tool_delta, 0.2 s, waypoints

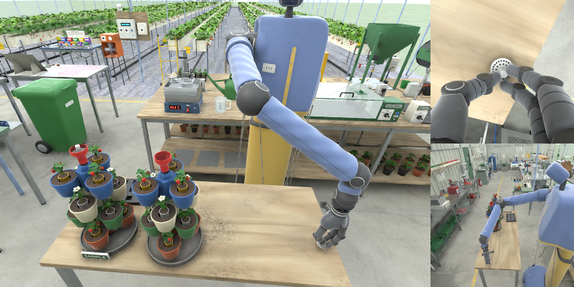R 468 852 574, 0 100 0, 98 0 20, 1, tips 0 -13 176, 15 15 178, -15 7 176. Base. Camera 895, 0 54 84, 100 -1 0

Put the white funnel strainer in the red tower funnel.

R501493468500500500499t500505498i500492497m500499500 B500500500
